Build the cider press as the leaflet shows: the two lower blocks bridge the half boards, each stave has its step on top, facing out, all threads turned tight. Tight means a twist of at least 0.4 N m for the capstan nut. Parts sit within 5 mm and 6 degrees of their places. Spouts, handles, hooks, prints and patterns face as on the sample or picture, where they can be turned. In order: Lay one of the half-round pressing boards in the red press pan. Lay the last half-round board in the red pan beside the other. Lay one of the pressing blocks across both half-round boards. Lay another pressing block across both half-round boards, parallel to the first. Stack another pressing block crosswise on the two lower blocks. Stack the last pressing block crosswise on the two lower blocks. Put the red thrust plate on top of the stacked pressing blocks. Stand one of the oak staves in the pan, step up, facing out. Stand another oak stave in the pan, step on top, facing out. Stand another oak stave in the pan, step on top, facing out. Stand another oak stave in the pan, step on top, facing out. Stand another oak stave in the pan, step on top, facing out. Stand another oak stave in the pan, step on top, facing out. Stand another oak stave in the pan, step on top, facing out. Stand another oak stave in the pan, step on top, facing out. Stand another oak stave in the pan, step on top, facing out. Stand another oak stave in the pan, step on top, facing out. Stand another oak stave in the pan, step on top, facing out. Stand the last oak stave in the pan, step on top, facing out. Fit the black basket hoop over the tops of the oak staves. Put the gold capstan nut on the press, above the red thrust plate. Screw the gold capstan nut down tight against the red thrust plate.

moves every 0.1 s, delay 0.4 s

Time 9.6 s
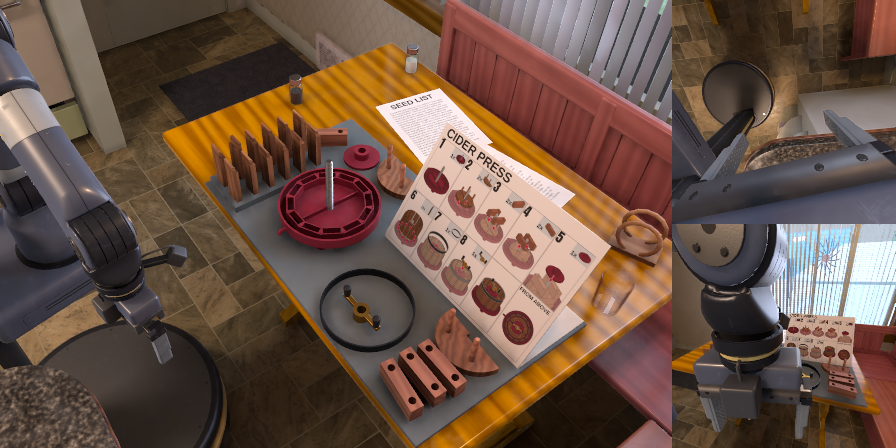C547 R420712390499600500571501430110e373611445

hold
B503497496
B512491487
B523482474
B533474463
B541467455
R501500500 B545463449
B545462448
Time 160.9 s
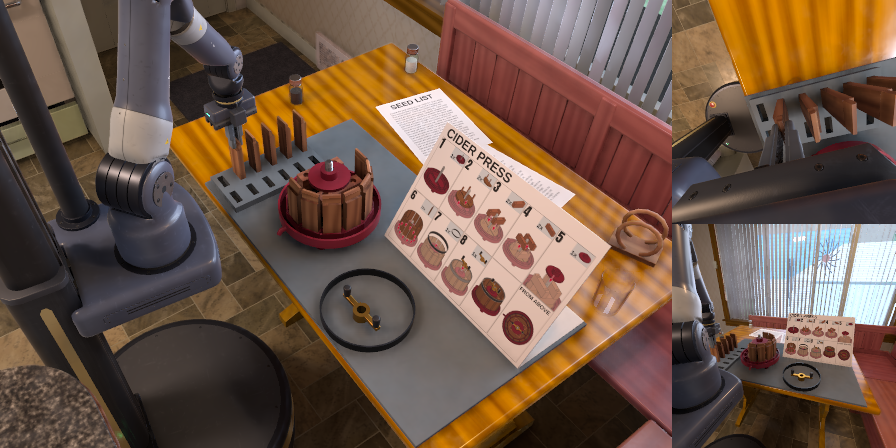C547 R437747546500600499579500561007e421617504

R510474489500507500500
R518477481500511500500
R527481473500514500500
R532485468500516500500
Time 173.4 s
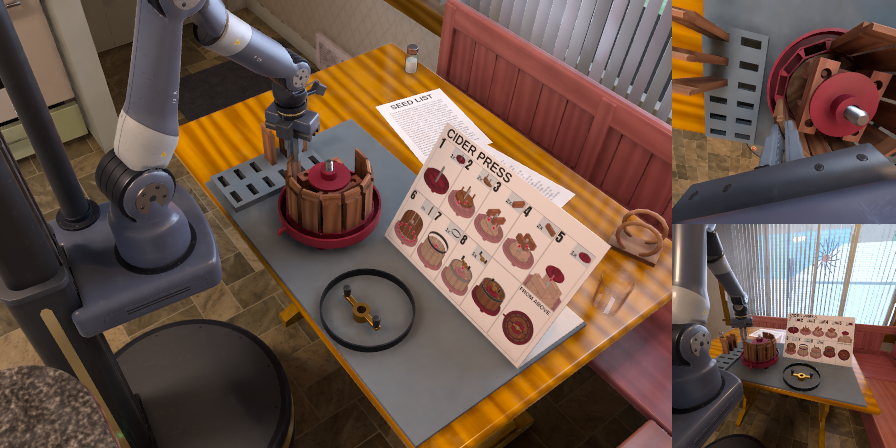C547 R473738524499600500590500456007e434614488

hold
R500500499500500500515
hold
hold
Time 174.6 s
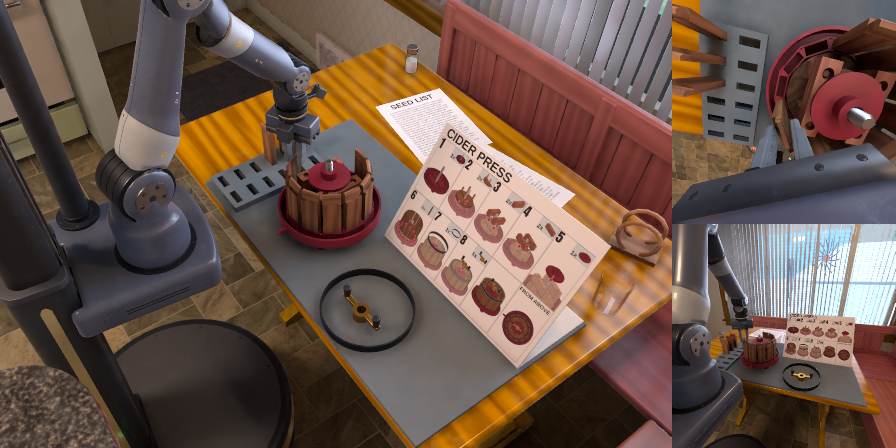C547 R473740523499600499590500456022e435615489

R490485517500534500500
R488490522500537500500
R487493524500538500500
R486496525500539500500
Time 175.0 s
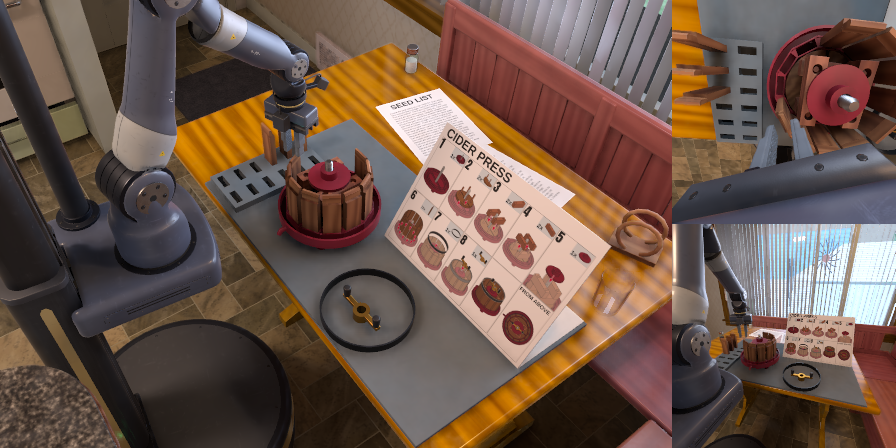C547 R473732525500600499580499440022e431613486

R486498525501539500500
R486500524501538500500
R486502524501538500500
R486505525500538500500
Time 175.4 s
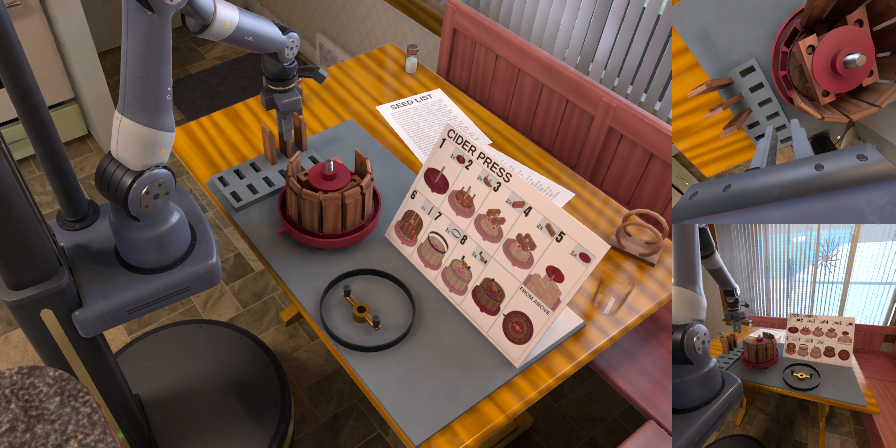C547 R467728535500600498536498407022e427613488

R486507524500539500500
R487509522501538500500
R488511521501537500500
R490514517501531500500
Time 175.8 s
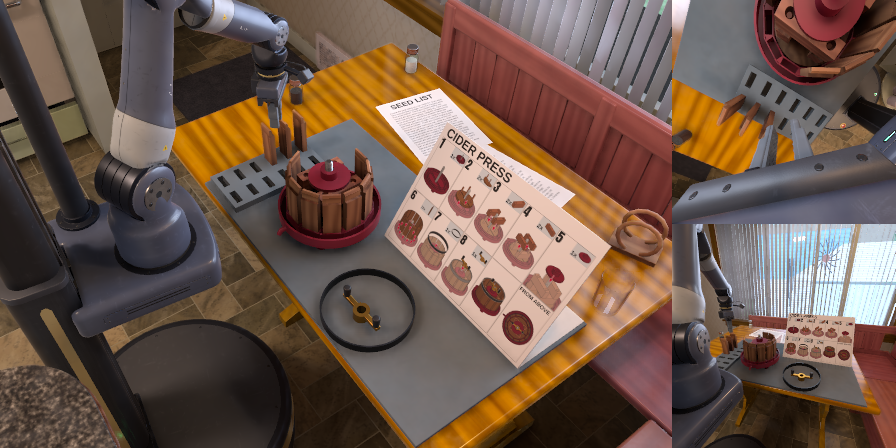C547 R462729546500600498479498402022e426614493

R492515512501524500500
R496514507501515500500
R498512502500507501500
R499506500500503500500
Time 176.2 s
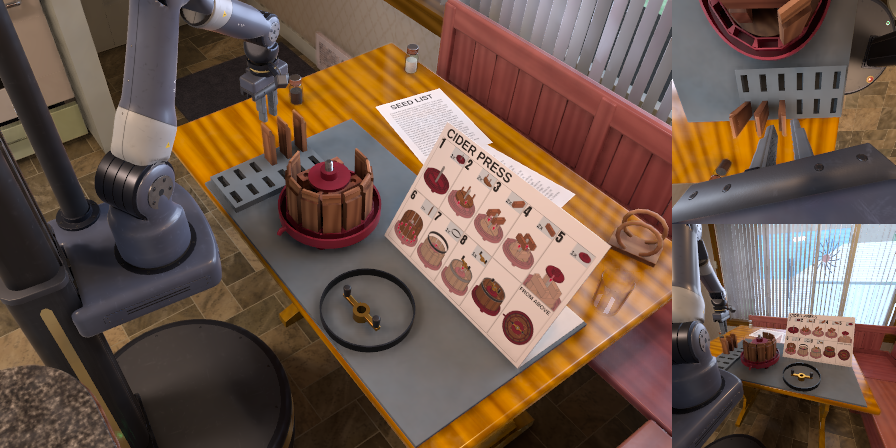C547 R456733556500600498431499428022e427617501

R500501499
hold
hold
hold
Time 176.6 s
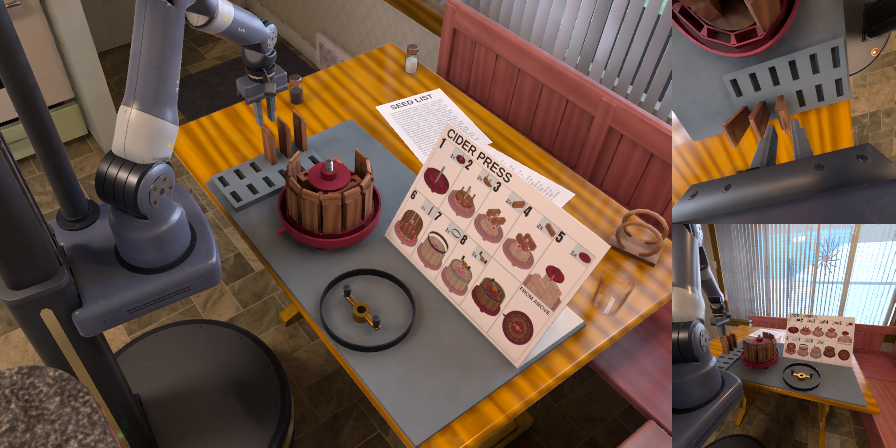C547 R454739559499600499418498442022e428621506

R500505499
R500511498
R500514498
R500513499
R500511499
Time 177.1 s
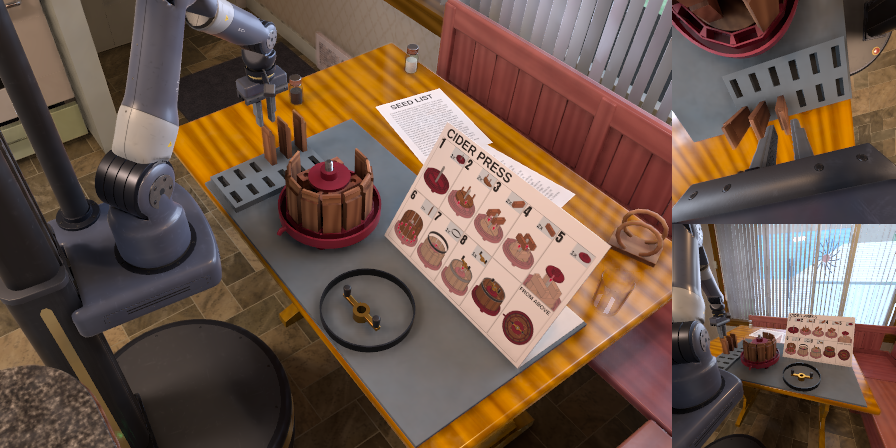C547 R455740559500600499418499443022e428621507

R500506499
R500502499
hold
hold
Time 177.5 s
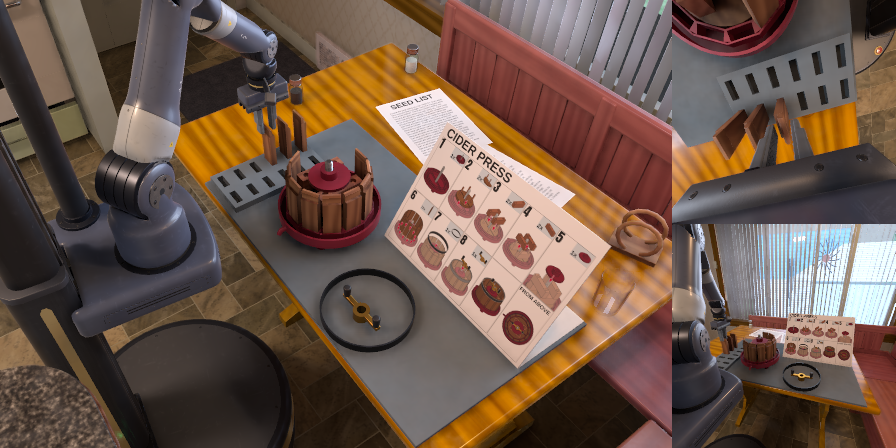C547 R455746559500600499418499443022e429623510

hold
R500499499500500500478
hold
hold
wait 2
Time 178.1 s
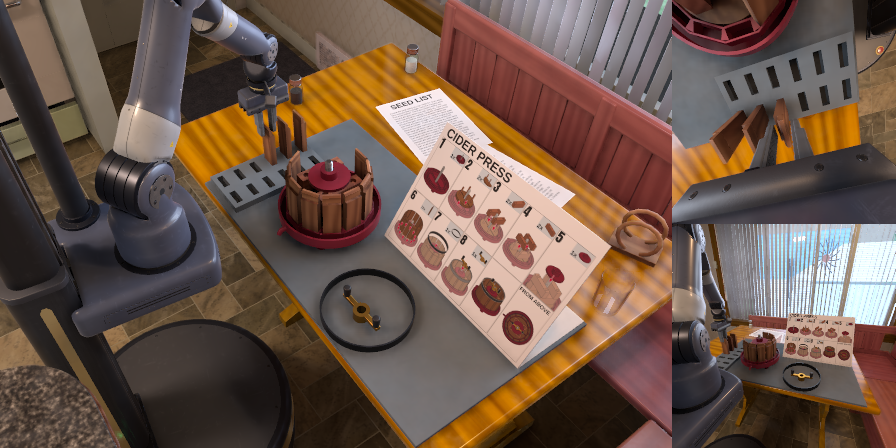C547 R455747559500600499418499443022e430624511

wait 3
R500492499501500500500
R500485499
R500479499500498500500
R501477498500494500500
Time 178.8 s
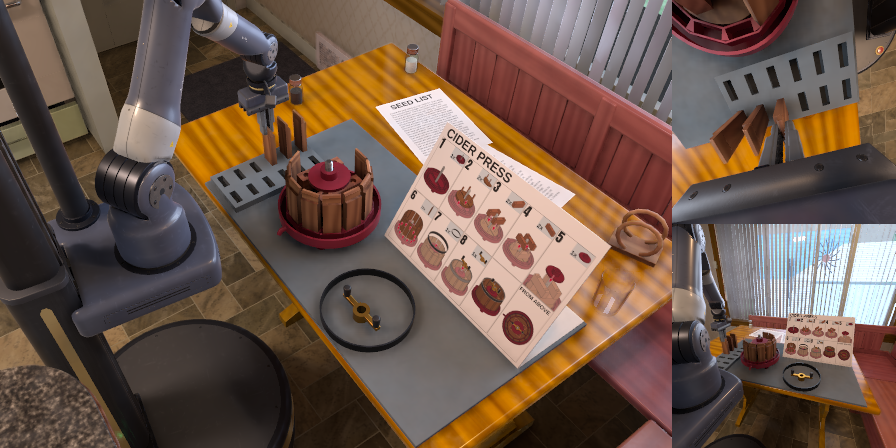C547 R455747559500600499418499443007e430624511

R503476496500486500500
R507476492500478500500
R513478486500470500500
R519482481500465501500
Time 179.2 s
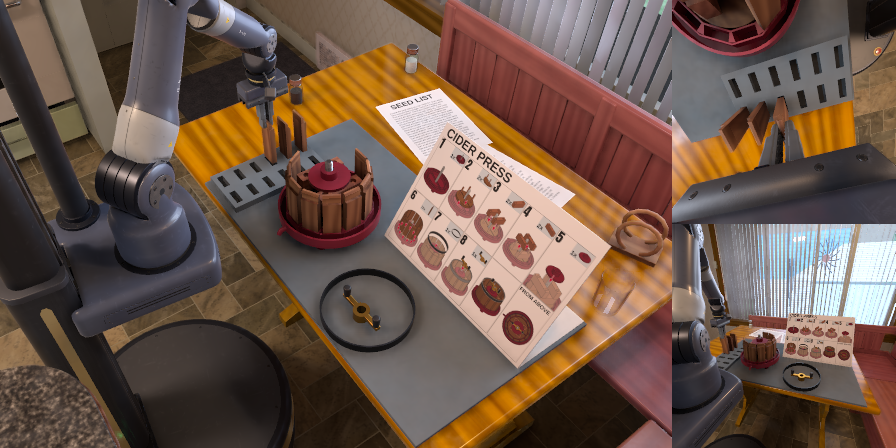C547 R455740559500600499419499441007e428621508

R523488477500463501500
R525493474500461500500
R524498473500462499500
R525500473500461500500
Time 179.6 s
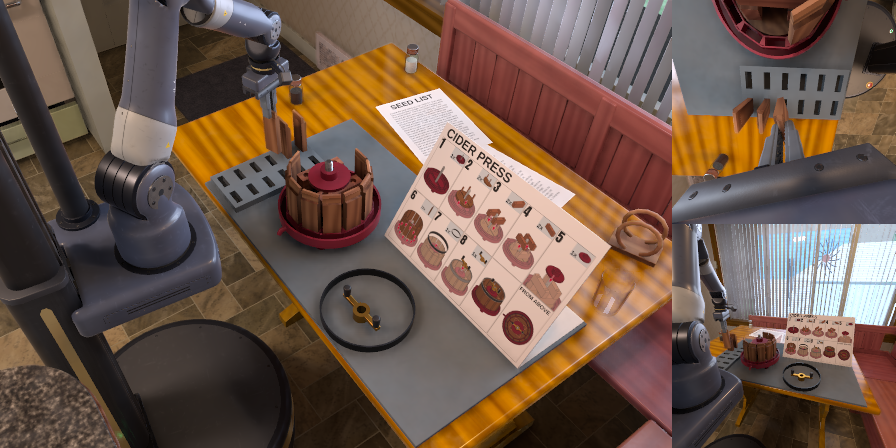C547 R459731554500600499446499416007e427617501

R525501474500462500500
R524502476500464500500
R520503479500470499500
R516505482500477499500
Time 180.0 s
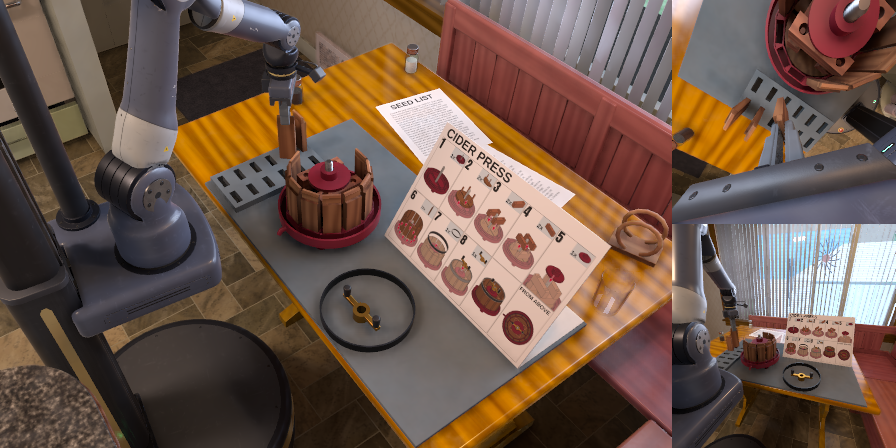C547 R469728544499600499501499400007e429615494

R510507488500486500500
R505508493499493500500
hold
R500501499
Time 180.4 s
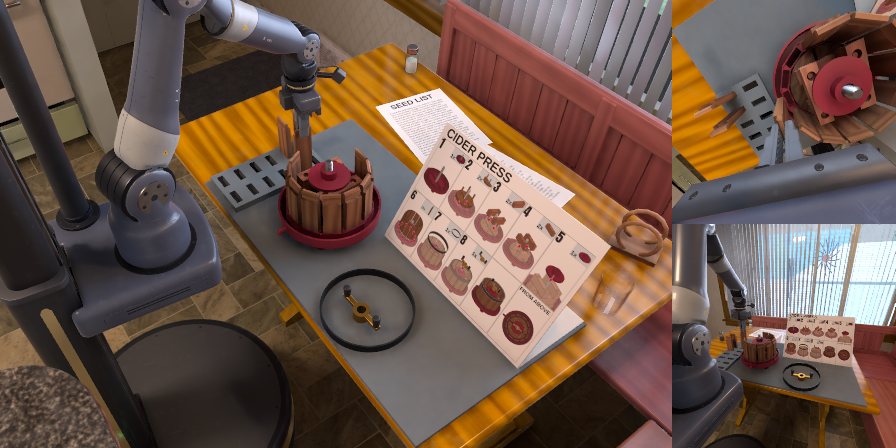C547 R479730534499600499547500412007e433615491

hold
hold
R500500500
R500503501
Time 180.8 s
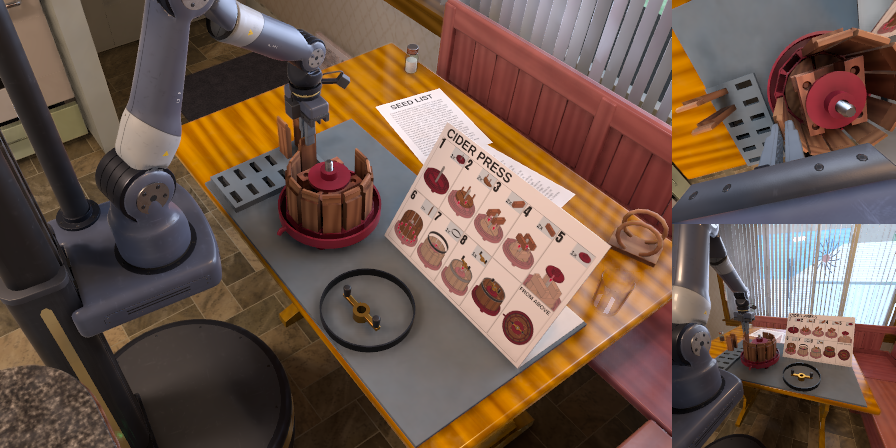C547 R481732532499600498556499417007e436616491

R500504501
R500505500
R500505500
R500505499
R500505499
R500505499501500500500
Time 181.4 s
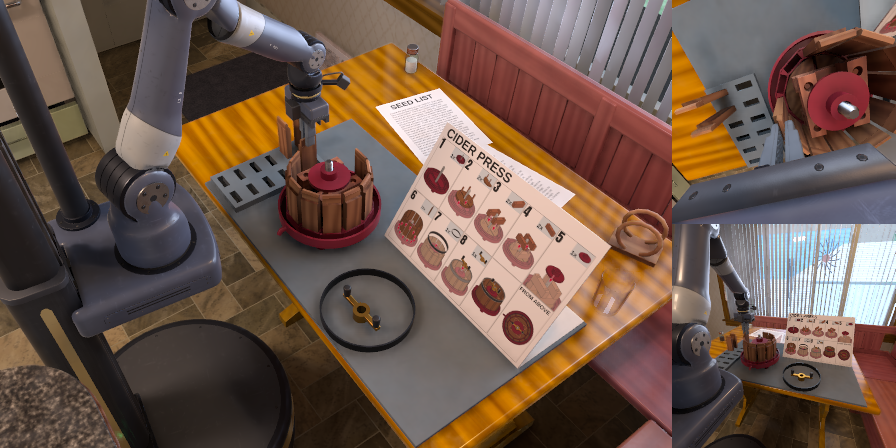C547 R481734532499600498556499417007e437617492

R500505500
R500505500
R500505499
R500505499
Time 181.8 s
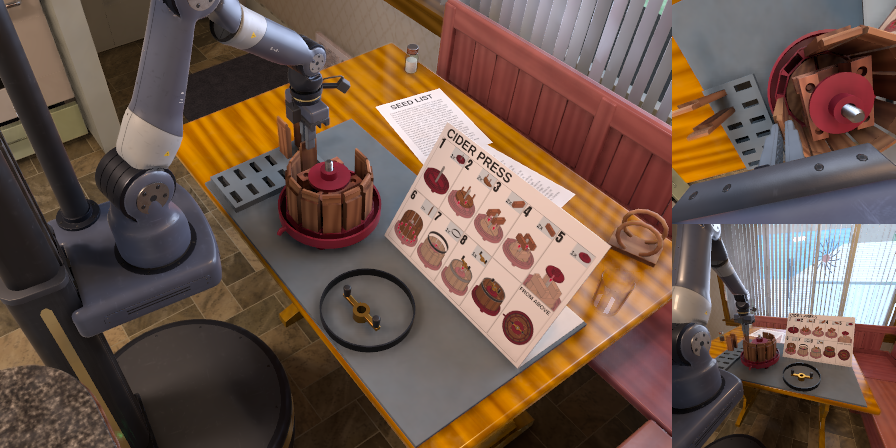C547 R481736532499600498556499417007e438618493

R500504499
R500502500
hold
hold
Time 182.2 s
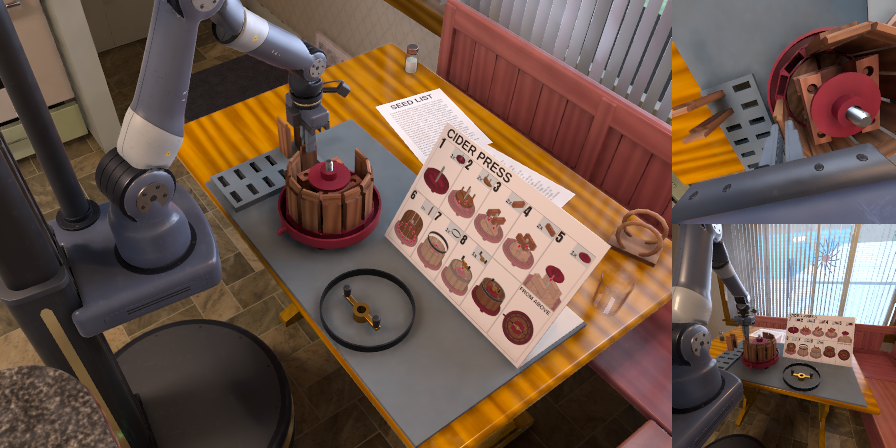C547 R481739532499600499556500417007e439619494

R500500499500500500515
hold
hold
hold
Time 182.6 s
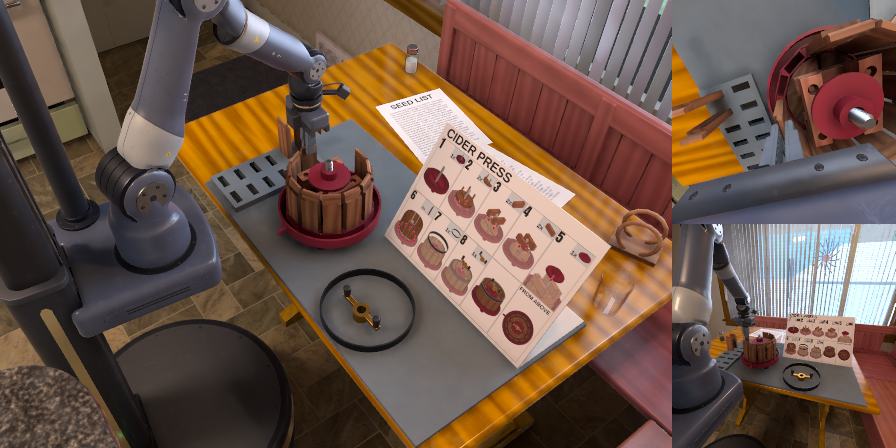C547 R481740532499600499556500417007e440619495

hold
hold
hold
hold
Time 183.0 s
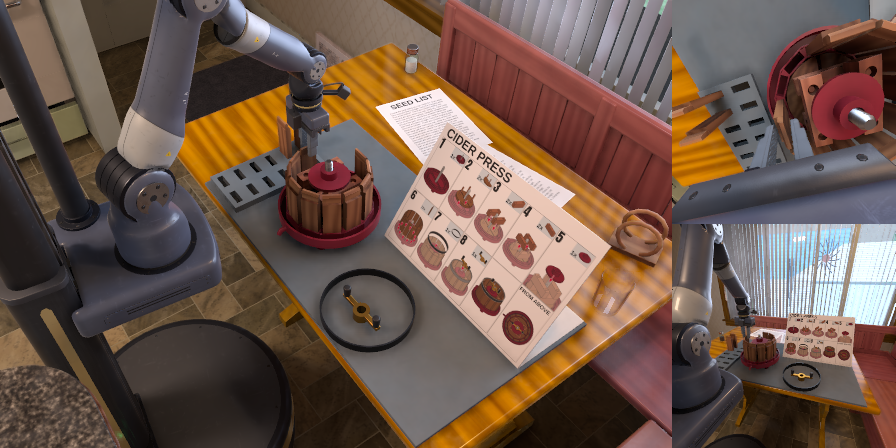C547 R481740532499600499556499417022e440619495

hold
hold
R500493500501501499500
R500486500501504499500
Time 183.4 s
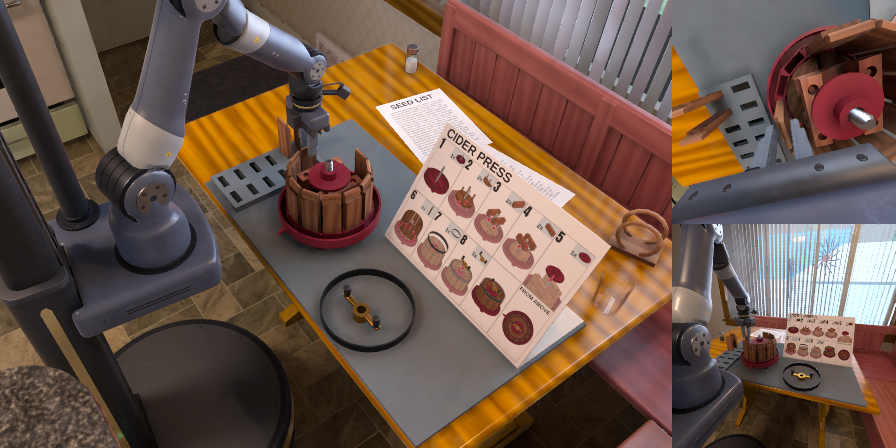C547 R481740532499600499556499417022e440619495

R499480501501511499500
R497478506500519500500
R492479515500528500500
R487484524500535500500
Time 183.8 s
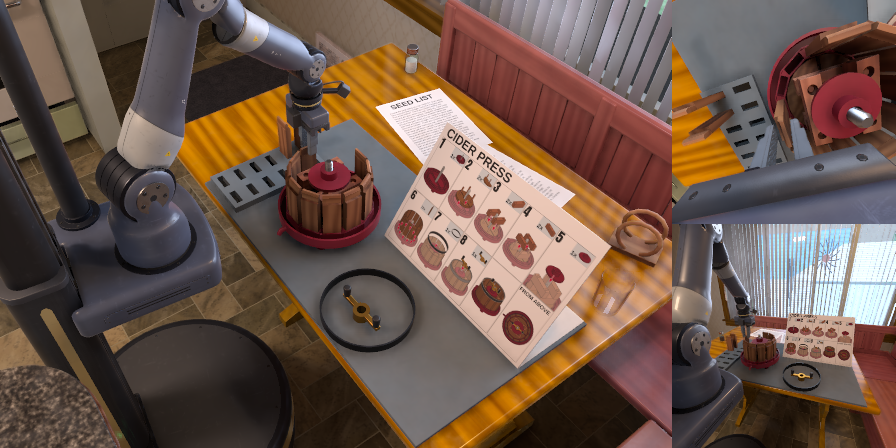C547 R481738532500600499555500416022e439619494

R483491530500539500500
R483499532500539500500
R482503532500539500500
R482506532501539500500
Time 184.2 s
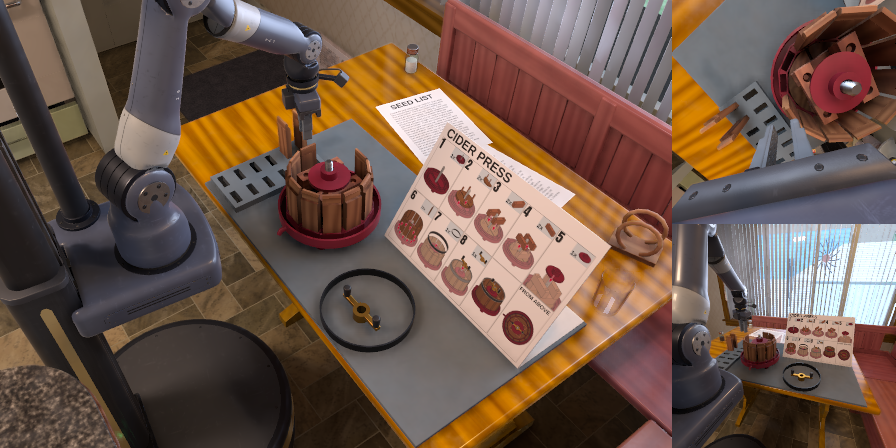C547 R479729537500600499523499403022e434616492

R483510530501539500500
R484512528500537500500
R487515523500532500500
R490516516501524500500
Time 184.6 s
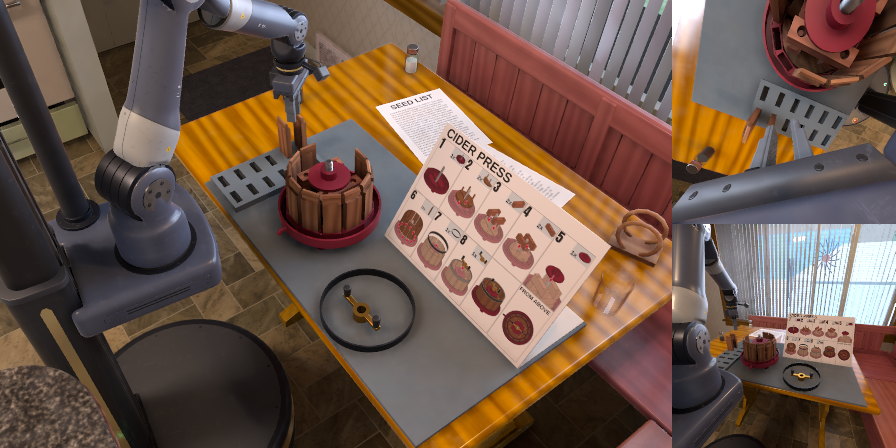C547 R471729552500600498466499406022e432618498

R494515509501515500500
R497512504501508500500
R499507501
hold
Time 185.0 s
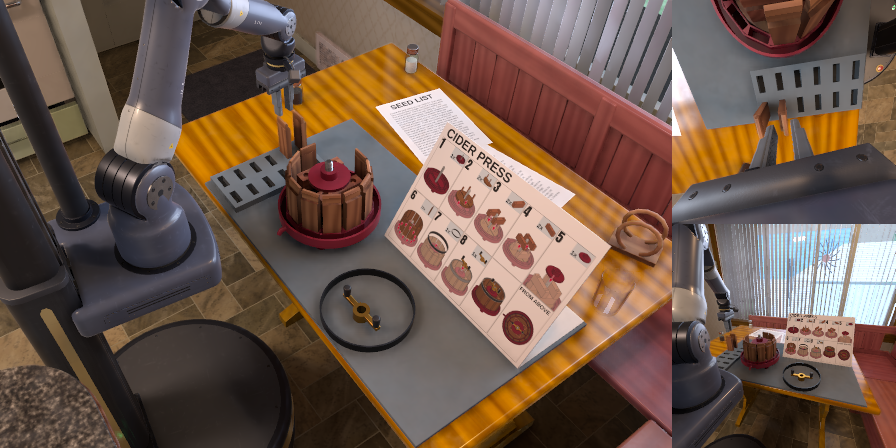C547 R465735563500600498424499435022e432622507

hold
hold
hold
R500505498
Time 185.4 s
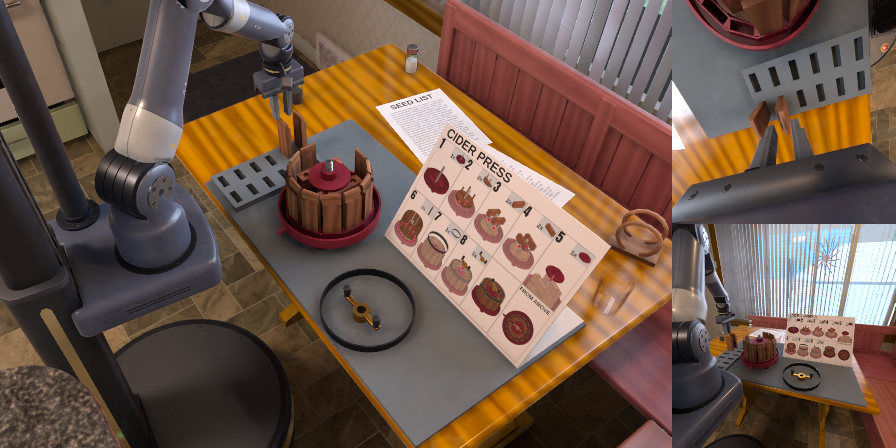C547 R464740565500600499418500443022e433625511

R500511498
R500514498
R500514499
R500510499
R500506499
hold
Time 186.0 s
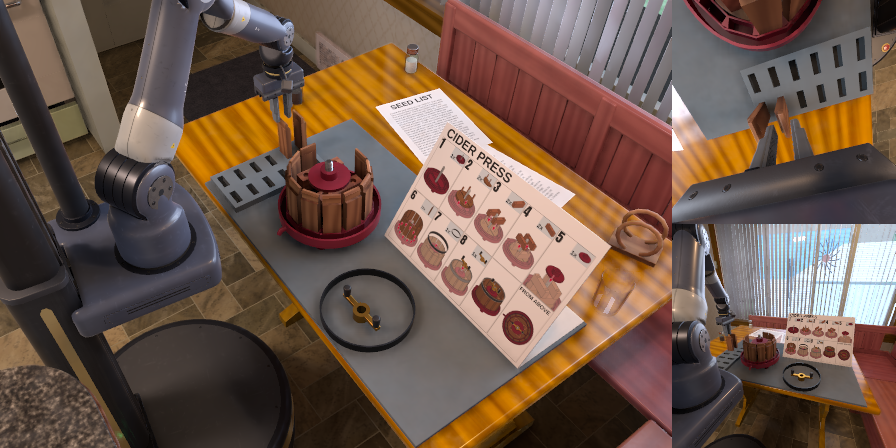C547 R464742565500600499418500443022e433626512

hold
hold
hold
R500499499500499500478
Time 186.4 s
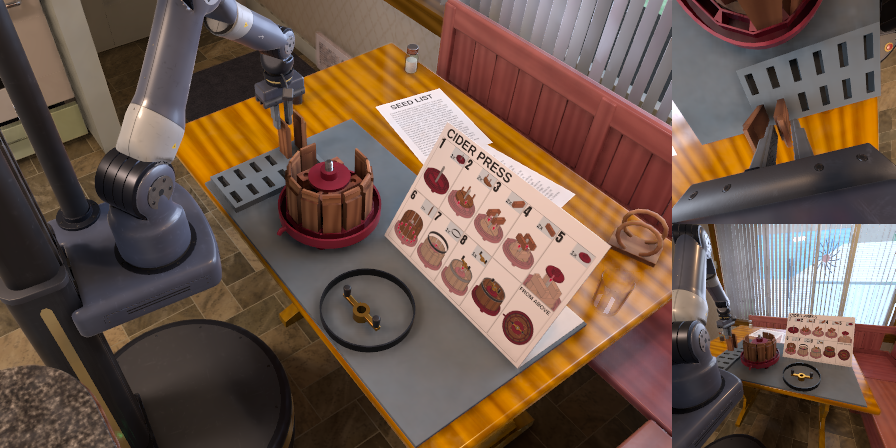C547 R464747565500600499418500443022e435628514

hold
R499500499500500500500
hold
hold
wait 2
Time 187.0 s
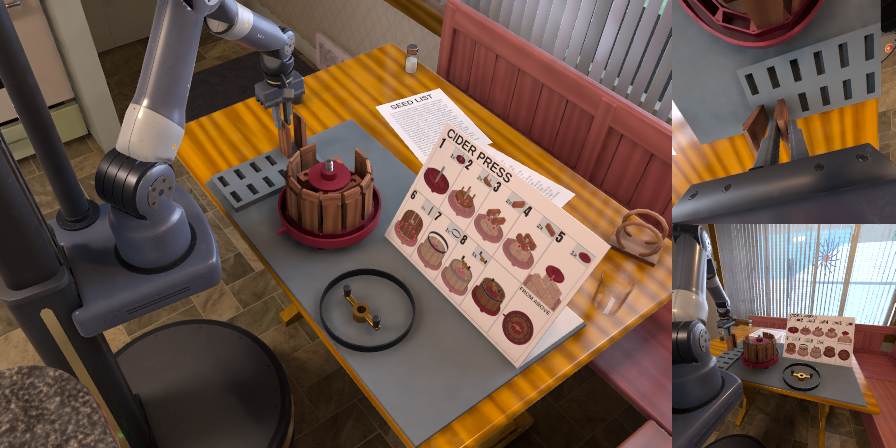C547 R464747565500600499418499443008e435628514

hold
R500493499500500501500
R500485499
R500476499
R500472499500498500500
R502473498500494500500
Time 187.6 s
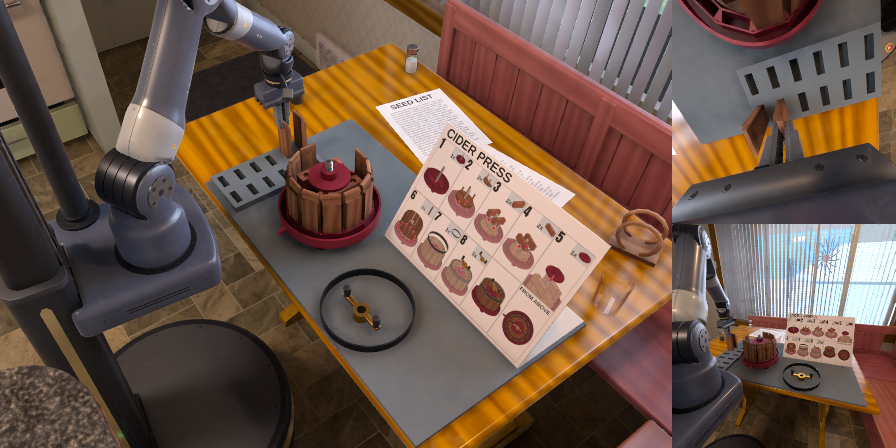C547 R464747565501600499418500443007e434628514

R505478496500490500500
R516482490500483501500
R527485484500477501500
R535490475501471500500
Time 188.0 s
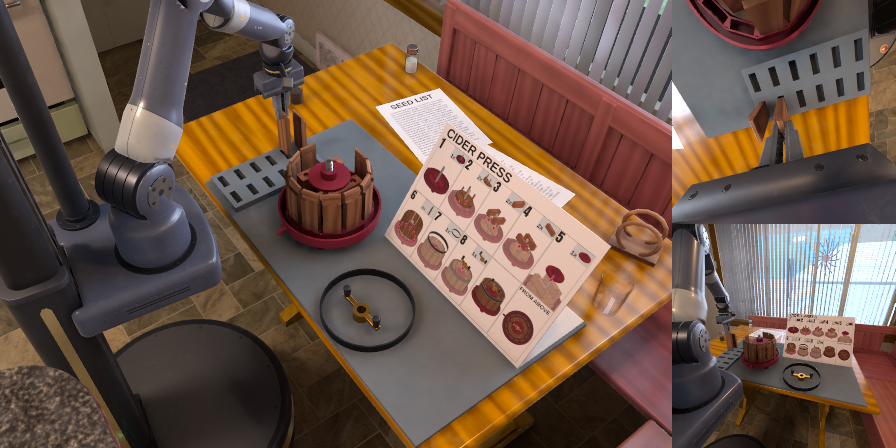C547 R464737565500600499419499441007e432623509

R537493469501467500500
R537496463500465500500
R533499461500466499500
R526501463500470499500
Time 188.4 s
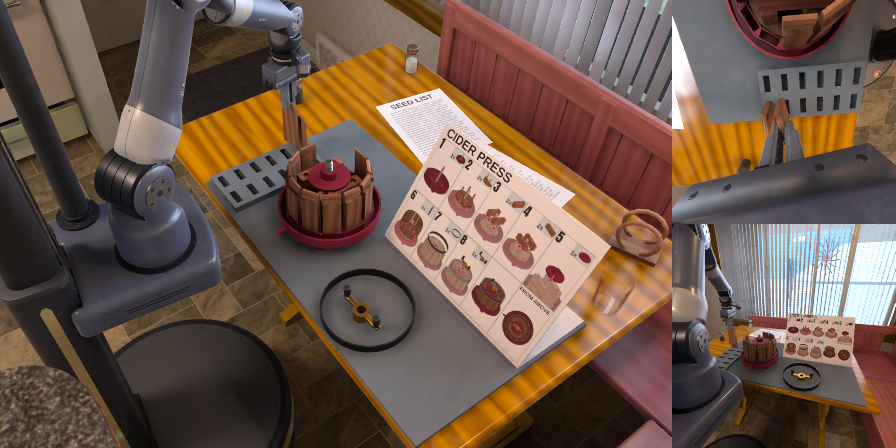C547 R471730561499600499435498424007e434622505

R518502467499475500500
R511503476499484500500
R507503484500492499500
R503506492500496499500
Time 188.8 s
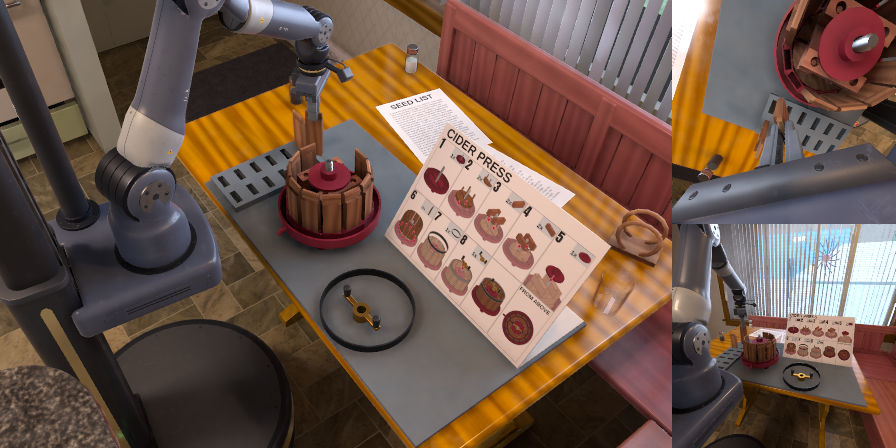C547 R486729547499600499480499402007e439620498

R500508497
R500506499
hold
hold
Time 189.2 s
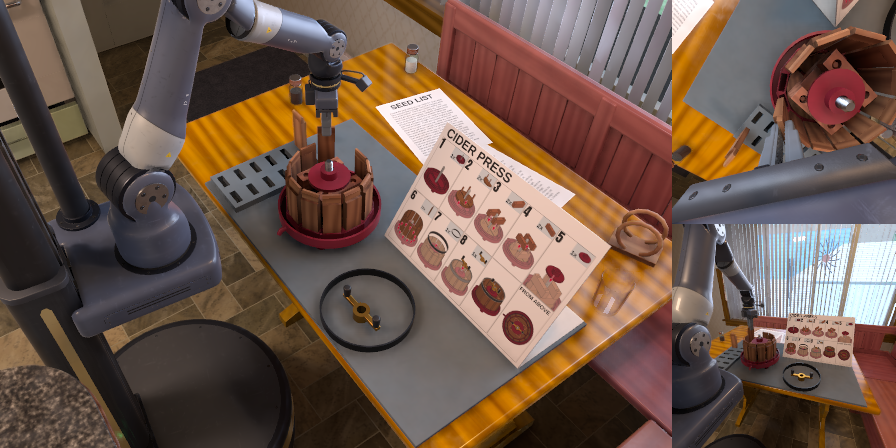C547 R492730536499600499505499400007e441619494

hold
R499500500
R500503501
R500505501500501500500
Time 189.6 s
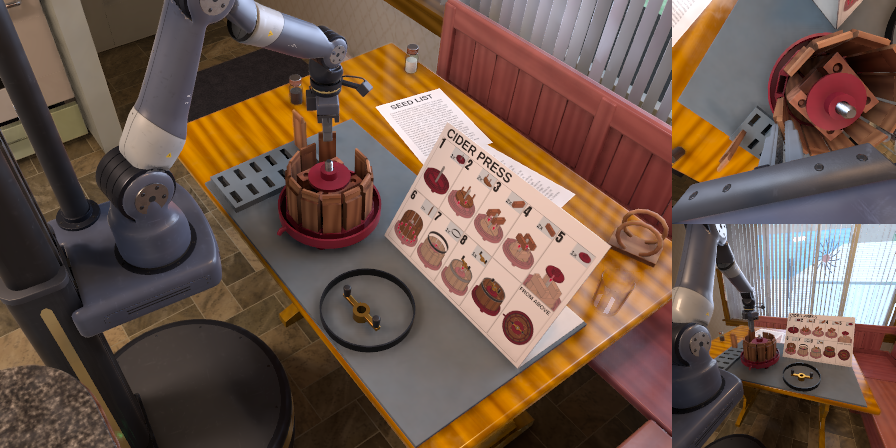C547 R492733535500600499507499400007e442620494

R500505500
R500504499
R500505499
R500505499
R500505499
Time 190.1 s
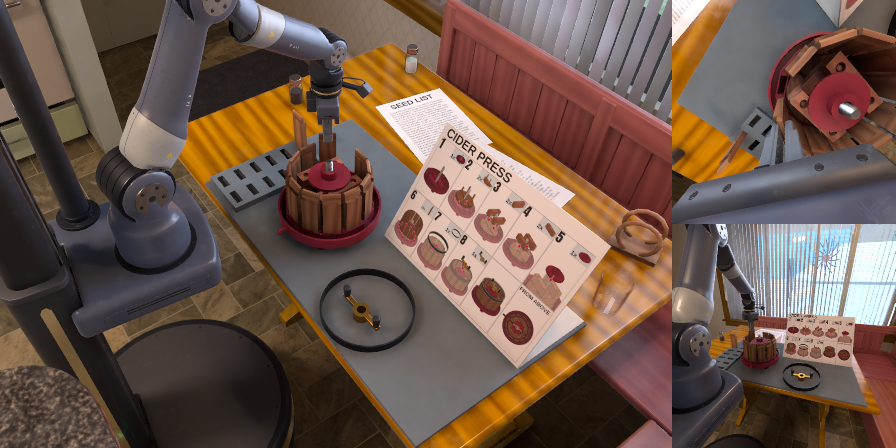C547 R492734536500600499506499400007e443621495

R500505499
R500505499
R500505499
R500505499
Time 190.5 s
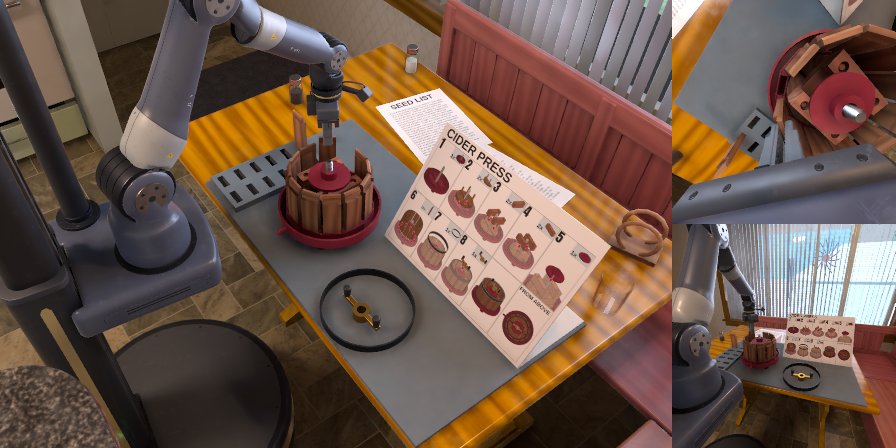C547 R492737536499600499506499400007e444622496

R500504499
hold
hold
R500500499500500500515
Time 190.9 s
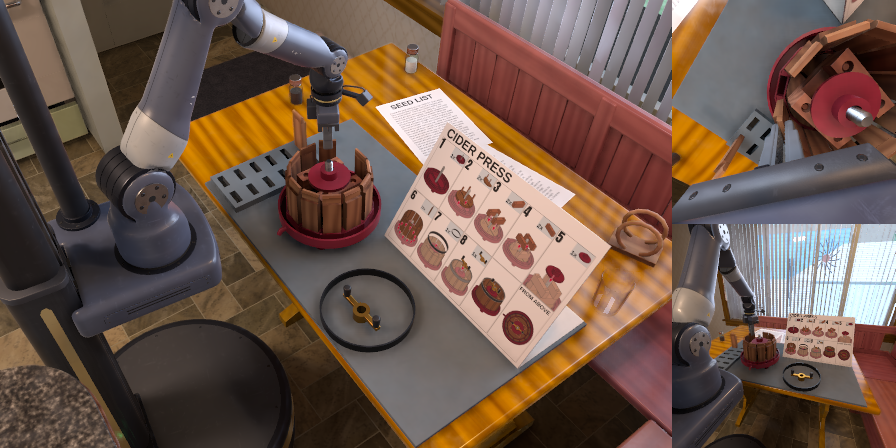C547 R492739536499600499506499400007e445623497

hold
hold
hold
hold
hold
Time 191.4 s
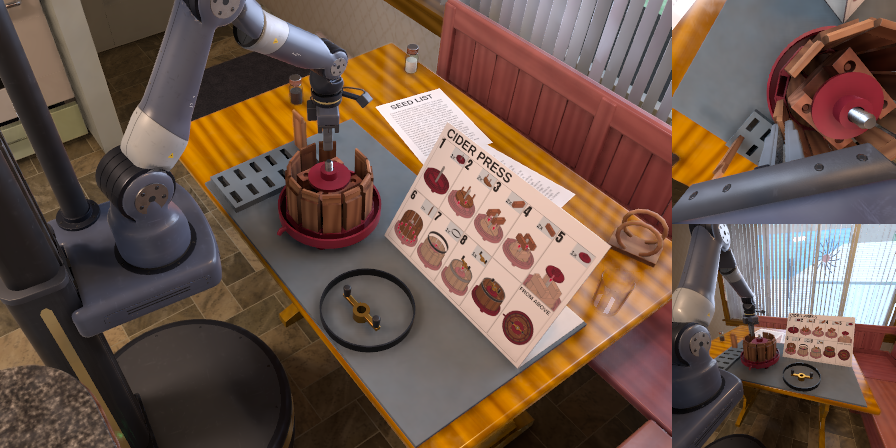C547 R492740536499600499506499400014e446623497

hold
hold
hold
hold
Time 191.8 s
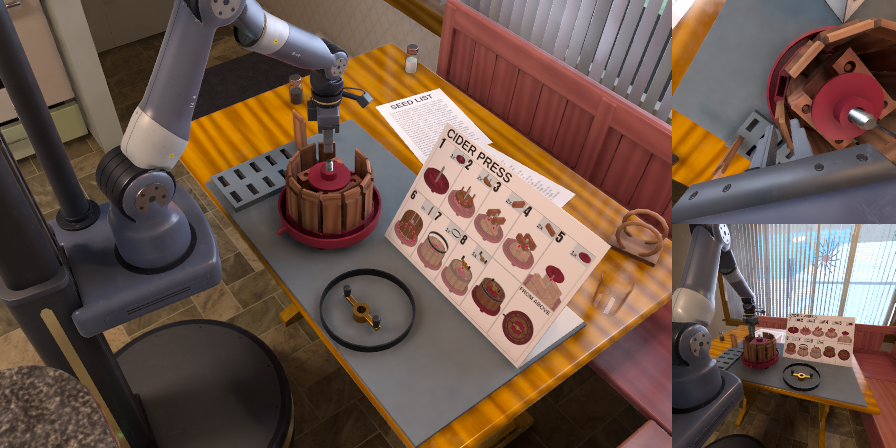C547 R492740536499600499506499400022e446623497

hold
R500492500501500500500
R500485500501501500500
R498480502501505499500
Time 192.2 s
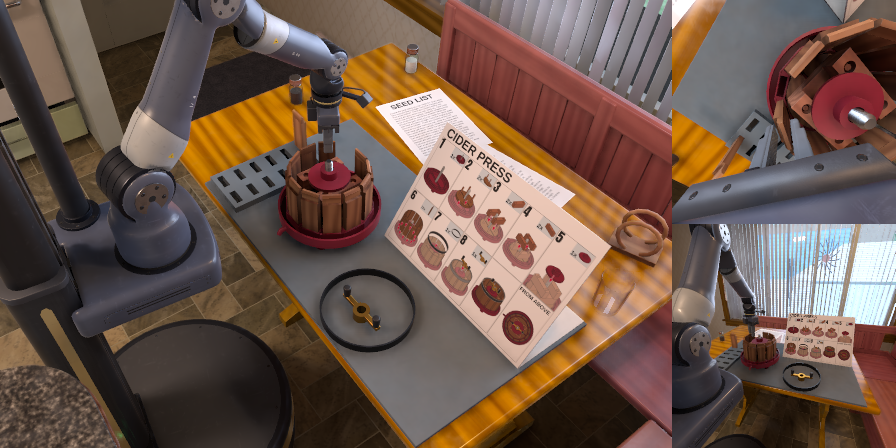C547 R492740536499600499506499400022e446623497

R495480506500510500500
R489484519500518500500
R482490532500527500500
R477497541500533500500
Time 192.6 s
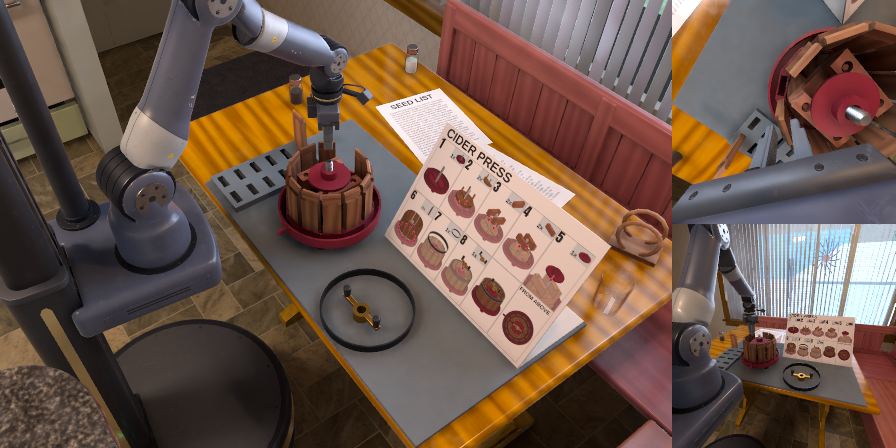C547 R492737536499600499506499400022e445622496

R475502545500535500500
R475506546500536500500
R477510542501535500500
R481513535501529500500
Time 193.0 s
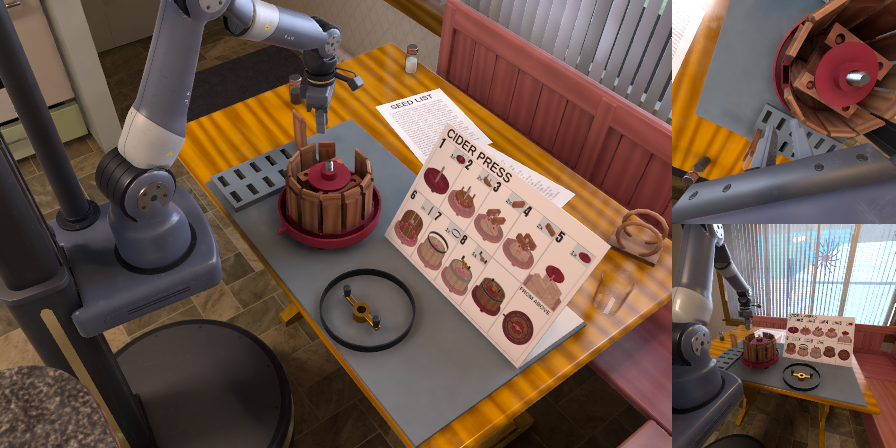C547 R488730544500600499479499402022e440620497

R486514526501522500500
R492513514501513500500
R497511505501506500500
R499506500
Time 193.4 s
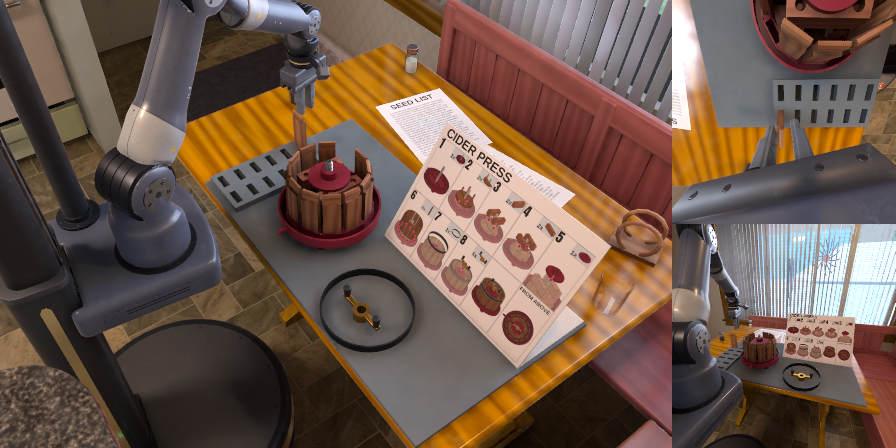C547 R478733564500600499433499426022e438625509

R500502499500500500500
hold
hold
hold
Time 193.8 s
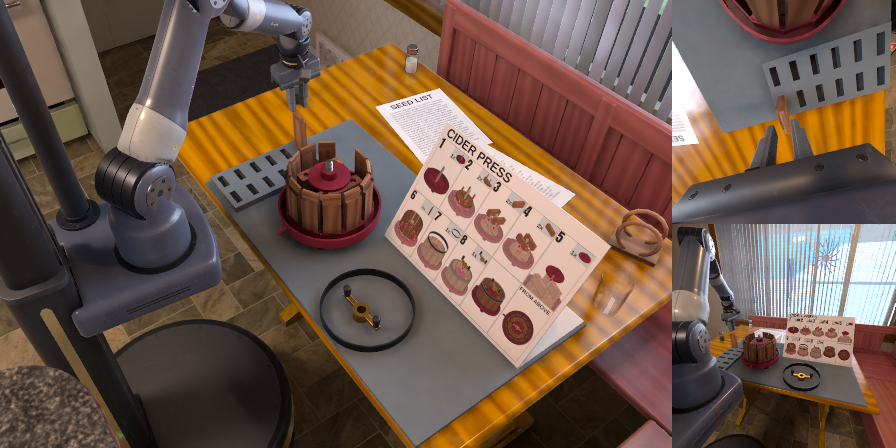C547 R474739572500600499418500443022e438630515

hold
hold
R499498498
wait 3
R500505499
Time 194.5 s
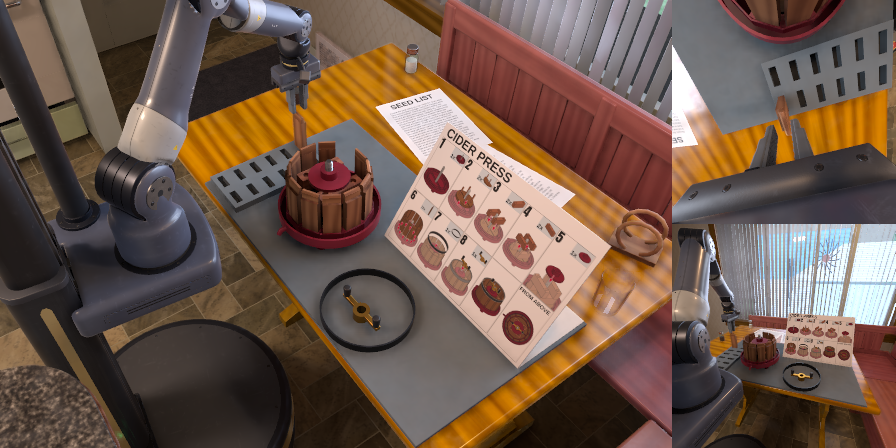C547 R474740572500600499418499443022e438630515

R500511499
R499514498
R499513498
R500510499
R500506499
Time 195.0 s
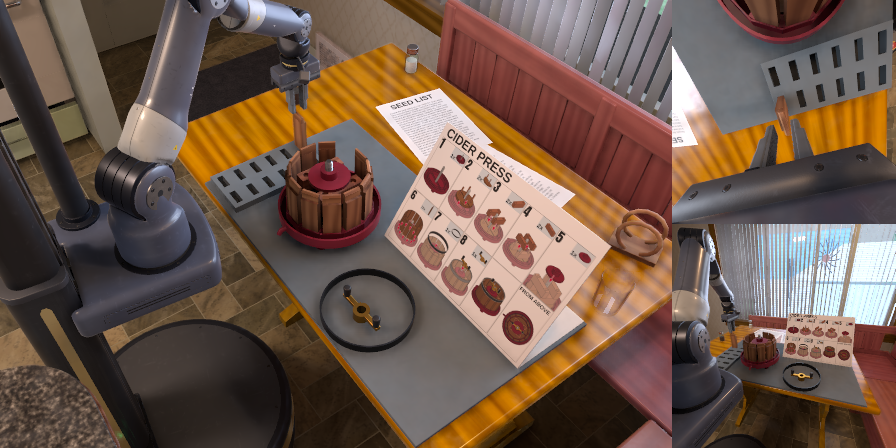C547 R473740572500600499418500443022e438630515

hold
hold
hold
R500500499500500500478
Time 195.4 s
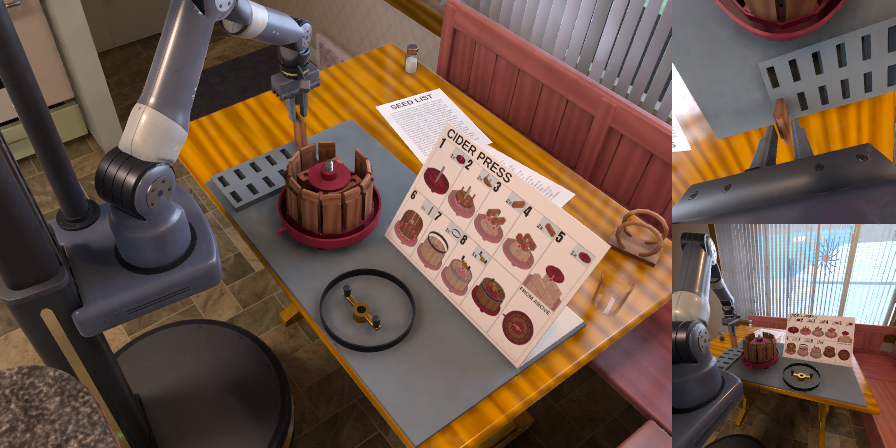C547 R473746572500600499418499443022e439633517

hold
hold
hold
hold
hold
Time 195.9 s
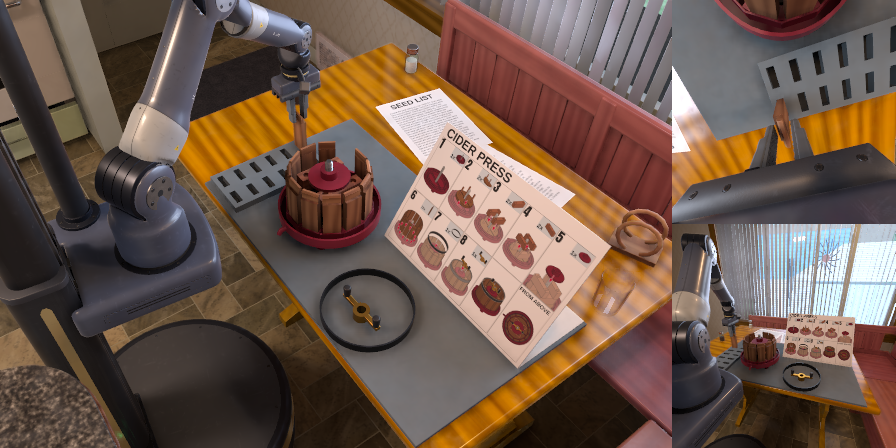C547 R473747572500600499418499443020e440633518

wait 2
R500492499
R500484499501500500500
R501477498
R504473497500499500500
R514474496500496500500
